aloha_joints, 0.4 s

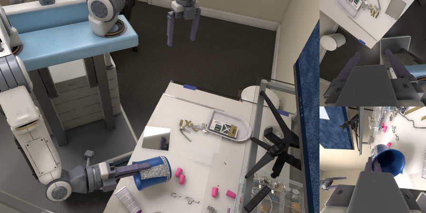R joints -8 79 74 95 74 -63, 787 121 115, 7 98 -21, -1 -21 -98, 5. L joints 48 1 132 0 48 -48, 468 391 296, 0 0 -100, 0 -100 0, 80. Torso joints 732. Camera 1134 -16 808, -60 30 -75, 41 91 3
[0.832, 0.011, 2.299, -0.001, 0.831, -0.831, 1.00, -0.139, 1.380, 1.288, 1.666, 1.288, -1.099, 0.06, 0.732]

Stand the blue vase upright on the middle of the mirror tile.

[0.832, 0.011, 2.299, 0.000, 0.831, -0.832, 1.00, -0.274, 1.080, 1.561, 1.568, 0.966, -1.033, 0.00, 0.732]
